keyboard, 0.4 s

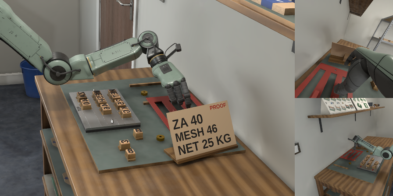R 168 723 1575, 39 91 -12, 23 -23 -95, 52, tips 20 3 149, 20 96 142, 8 52 89, -14 48 80. Base. Camera 819, 2 41 91, 100 -5 0

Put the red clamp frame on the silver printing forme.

> a11 f39 w58 i13 q4 l2 x16 thumb 0 14 -12 index 1 -5 -8
